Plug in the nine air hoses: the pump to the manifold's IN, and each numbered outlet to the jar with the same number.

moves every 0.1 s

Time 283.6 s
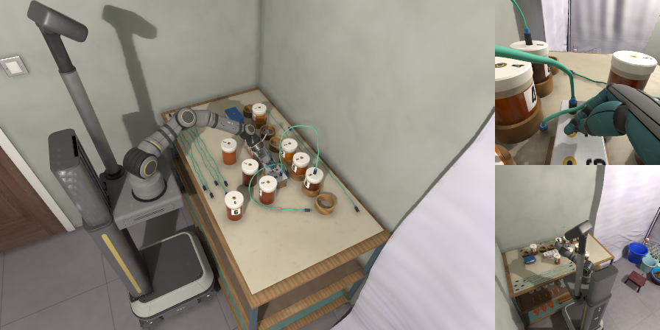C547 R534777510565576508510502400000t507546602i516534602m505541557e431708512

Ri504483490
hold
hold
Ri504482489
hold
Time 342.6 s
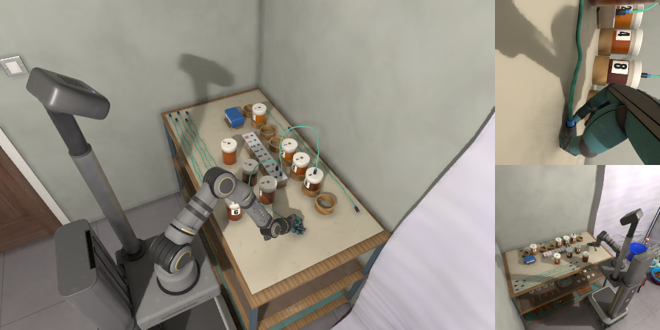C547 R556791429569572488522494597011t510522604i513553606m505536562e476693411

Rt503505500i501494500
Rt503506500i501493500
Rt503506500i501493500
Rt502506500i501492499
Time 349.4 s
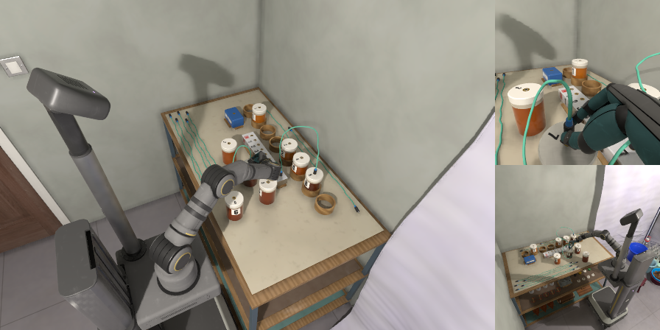C547 R503757498439571536541490591003t513526605i515547606m506538553e475689409

Rt501524491i503476489
R500502500t502526489i505474487
Rt502527488i505473486
Rt503527489
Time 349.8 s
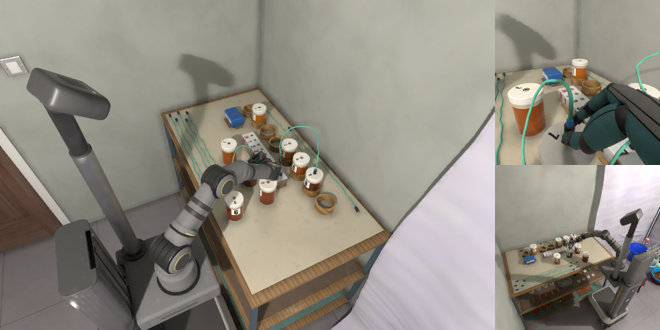C547 R503757498439571536541490591003t511527604i514546606m506538553e475689409

hold
hold
hold
hold
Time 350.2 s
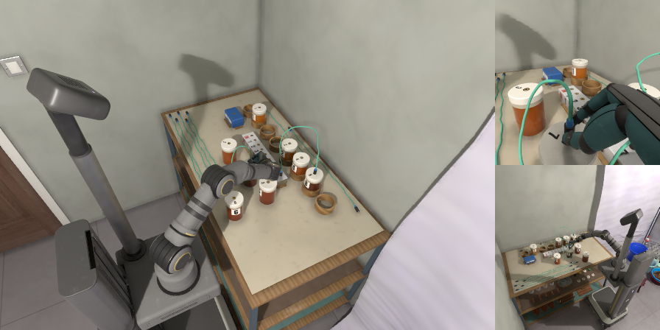C547 R503757497439571536541490591003t511527604i514546606m506538553e475689409

hold
hold
hold
hold
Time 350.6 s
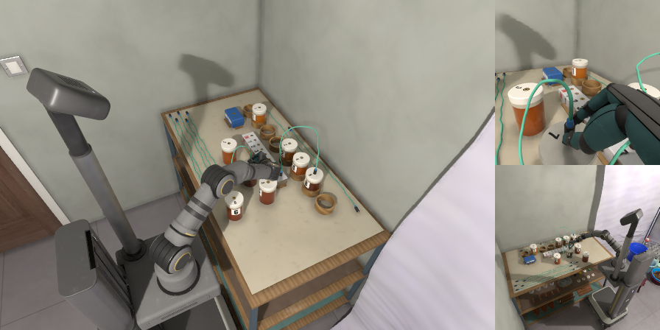C547 R503757497439571536541490591003t510527604i514546606m506538553e475689409

hold
hold
hold
Rt506527489
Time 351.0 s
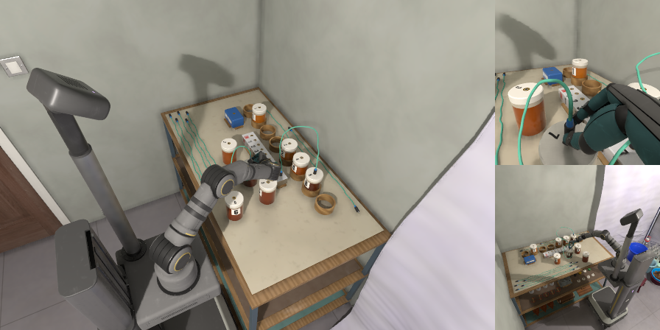C547 R503757497439571536541490591003t509527604i514546606m506538553e475689409

hold
hold
hold
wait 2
R500501500500500498500t507533484i506469481
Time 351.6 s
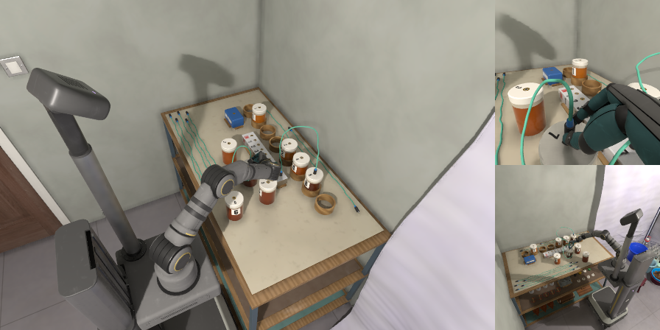C547 R503757497439571536541490591003t510527604i514546606m506538553e475689409

R500501500500500496500t507534483i506468480
R499502500500500495500
R499504500500500496500t508534483
R498507500500500497500
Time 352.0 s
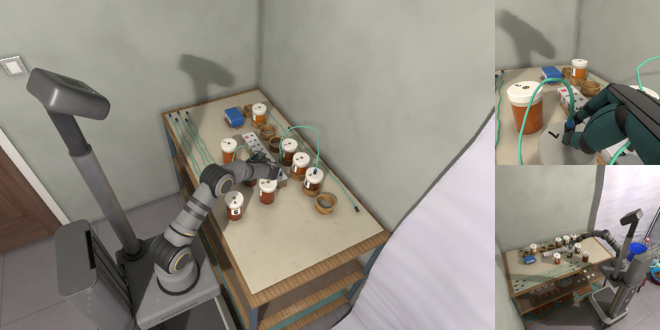C547 R503758497443574536541488591003t511527604i514546606m506538553e474688409

R499510500
R499510500
R500510499
hold
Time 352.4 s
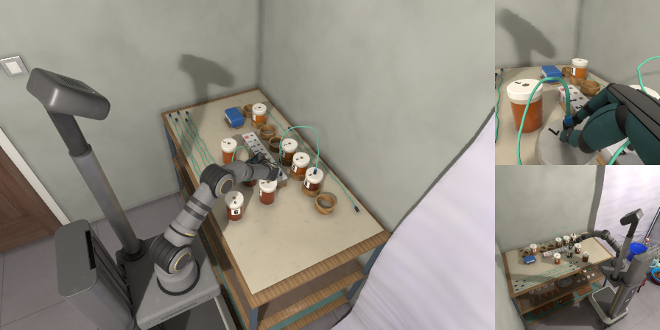C547 R503759497443574536540487591002t515527604i514546606m506538553e474688409

hold
Rt502533484i507467480
hold
hold
hold
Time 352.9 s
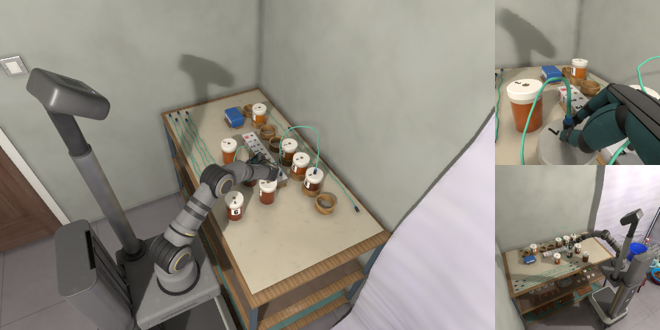C547 R503759497443574536540487591002t515527604i514547606m506538553e474688409

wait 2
R500508500500500502500t501533483
R500510499500500503500
R499511499500500504500
R499512499500500504500t502533484i507466479
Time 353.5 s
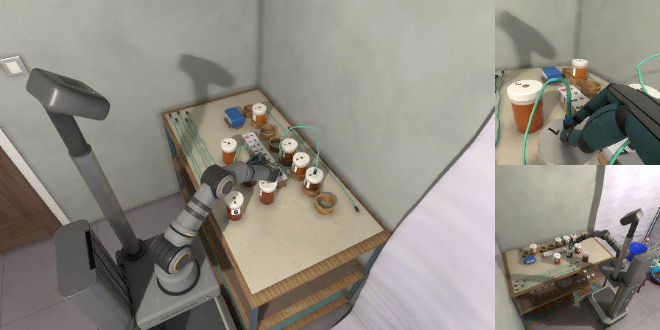C547 R503760497441572537541487590002t514528604i514547606m506538553e475689409

R499509499
R499509498
R500509498
R501509499
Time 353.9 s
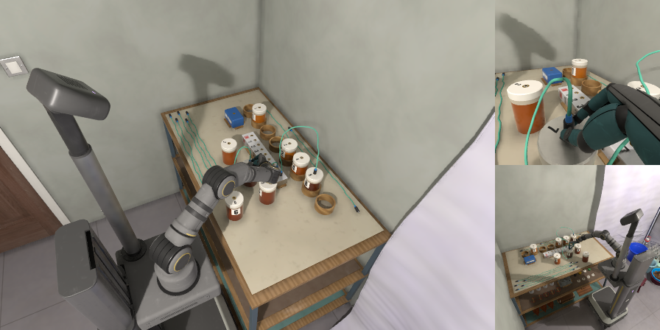C547 R503760497440570537541487590002t515528604i514547606m506538553e476690409

R501508501
R500507502
R499505501
R498502500
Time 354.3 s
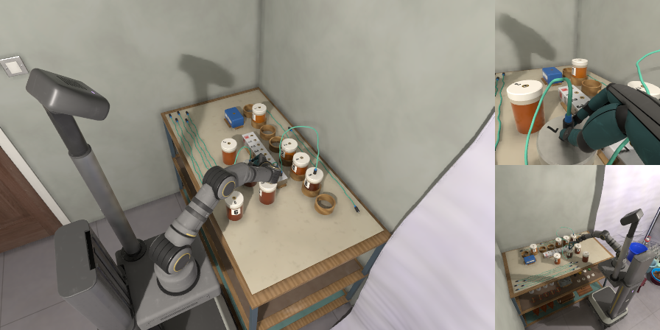C547 R503760497440570537541487590002t516528604i514547606m506538553e476691410

R499500500
R499499500
R499499500
hold
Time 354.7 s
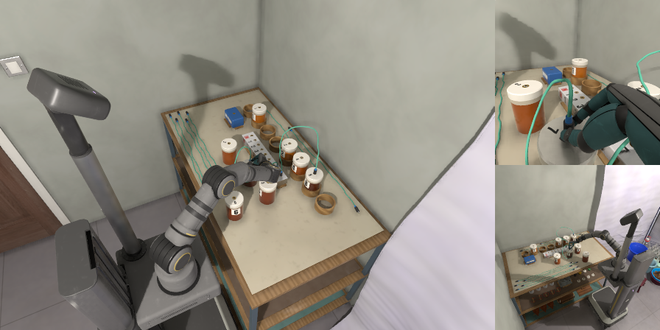C547 R503760497440571537541488590002t515528604i514547606m506538553e476690409

hold
R500500499t501525489i505473486
R501501499t500509498i501490497
Rt500499500i500501500
R502500499t500499500i500501500
R504498497t500498500i500501500
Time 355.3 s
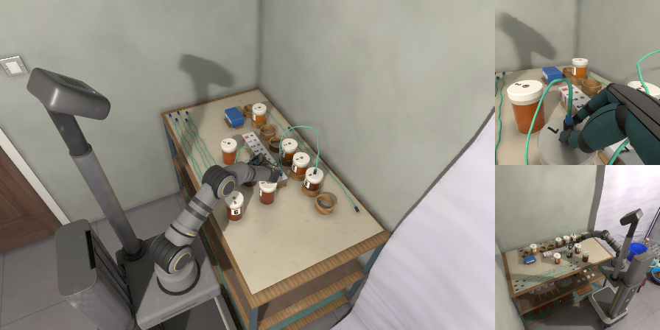C547 R503760497440571537541488590005t515526605i513549607m506538553e476690409

R507494495t500498499i500502499
R512488492t499495500i499506499m500500501
R515481490t499492500i499511499m500500502
R518471486t499495500i500509499m500499506
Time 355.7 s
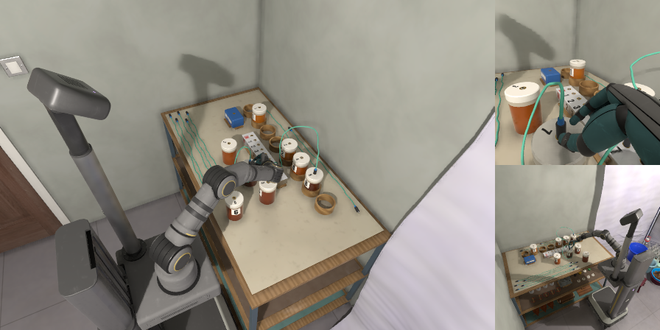C547 R506757495440571537541488590012t514522605i513554606m506538554e476689408

R518461483501500500500t499499500i500504500m500499504
R514458482505500498500m500499506
R507460484509500496500m500500505
R503463486513500494500
